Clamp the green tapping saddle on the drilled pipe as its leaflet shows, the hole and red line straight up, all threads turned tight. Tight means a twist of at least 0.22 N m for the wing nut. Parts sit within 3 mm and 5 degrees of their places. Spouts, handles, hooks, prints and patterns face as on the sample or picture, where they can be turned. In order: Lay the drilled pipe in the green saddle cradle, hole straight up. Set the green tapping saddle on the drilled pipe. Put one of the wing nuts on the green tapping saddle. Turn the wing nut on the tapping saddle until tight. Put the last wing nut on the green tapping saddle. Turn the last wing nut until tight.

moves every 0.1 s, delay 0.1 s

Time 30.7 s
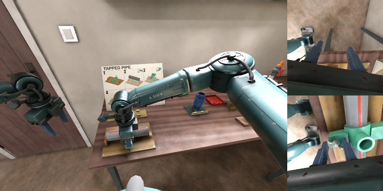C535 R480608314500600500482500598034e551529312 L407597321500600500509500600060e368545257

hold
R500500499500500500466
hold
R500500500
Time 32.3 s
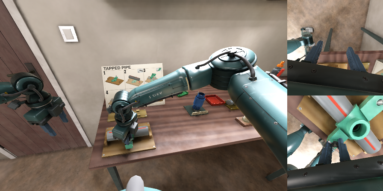C535 R480609314500600500539500592017e550526311 L407597321500600500509500600060e368545257

R501500500500502500514
hold
hold
hold
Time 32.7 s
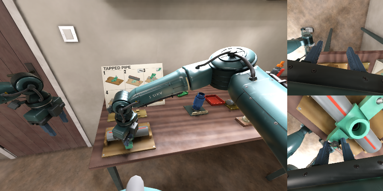C535 R480609314500600500540500592031e550526312 L407597321500600500509500600060e368545257

R499498500 L499500500
R500487500 L491500499
R502475501 L482500497
R514469506500504500500 L479500496
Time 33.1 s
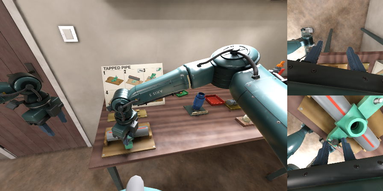C535 R480605314500600500541500591031e551525311 L404597321500600500509500600060e367545256

R526469510500507499500 L482500496
R529475510500507500500 L489500498
R523483508500506500500
R513492505
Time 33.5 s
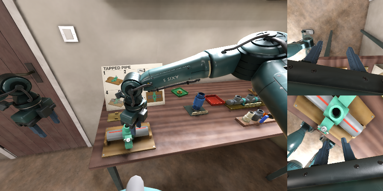C535 R491593318500600500549500587031e563517309 L398597320500600500509500600060e366545252

hold
hold
hold
B500499501
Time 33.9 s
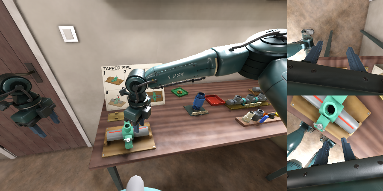C535 R492592319500600500550500587031e564517308 L398597320500600500509500600060e366545252

B500496506
B501491513
B502486520
B503481526
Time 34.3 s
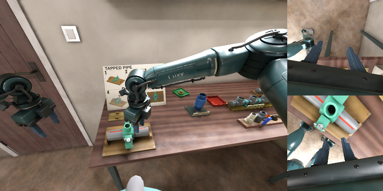C535 R492592319500600500550500587031e564517308 L398597320500600500509500600060e366545253

B504477531
B505473537
B506470541
B507468545
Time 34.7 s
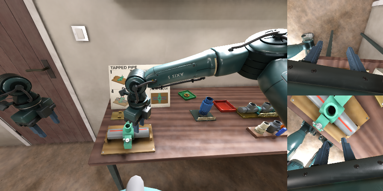C535 R492592319500600500550500587031e564517307 L398597320500600500509500600060e365545253

B507466548
B507464551
B507463552
B508463552
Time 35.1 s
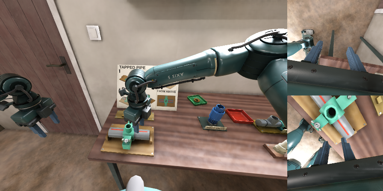C535 R492592319500600500550500587031e564517307 L398597320500600500509500600060e365545254

B508463551
B508464551
B507466548
B506468545
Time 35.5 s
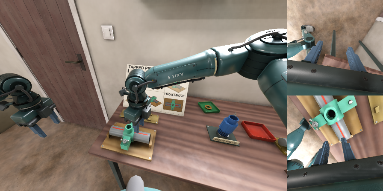C535 R492592319500600500550500587031e564517307 L398597320500600500509500600060e365545254

B505470542
B505474537
B504478531
B504482526
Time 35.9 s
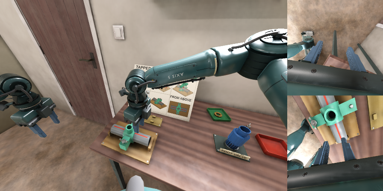C535 R492592319500600500550500587031e564517307 L398597320500600500509500600060e365545253

B503486520
B502490513
B500495506
hold
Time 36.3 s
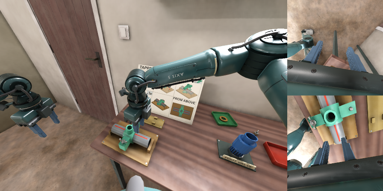C535 R492592319500600500550500587031e564517308 L398597320500600500509500600060e366545252

hold
hold
hold
hold
R514500501500505500500
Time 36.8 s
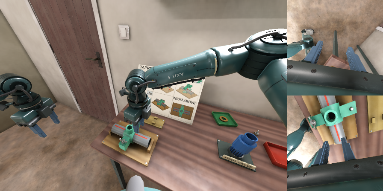C535 R492592319500600500550500587031e564517308 L398597320500600500509500600060e366545252

R530500503500510500500
R542501504500514500500
R548502505500517500500
R552504505500518500500
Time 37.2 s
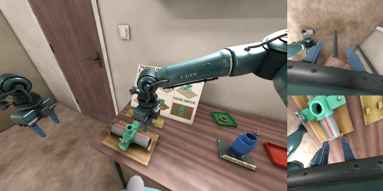C535 R503592320500600501560500580031e574517306 L398597320500600500509500600060e366545252

R553504505500518500500e544501480
R552505505499518499500e542502478
R551505505499518499500e539505477
R552505505500518499500e538509475
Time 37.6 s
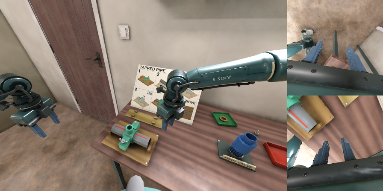C535 R526594322500600500580500560031e594518298 L398597320500600500509500600060e366545252

R552505505500518499500e536509473
R552506505500518500500e534510471
R552506506500518500500e532517471
R552506505500518499500e530523471
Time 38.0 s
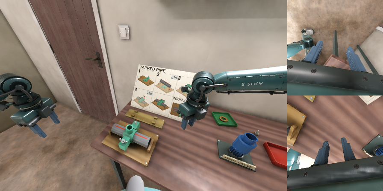C535 R548596325499600500593500537031e610522286 L398597320500600500509500600060e366545252

R551506505500518499500e525521472
R552506506500518499500e522520472
R552506506500518499500e518520474
R552507505500518499500e515516475
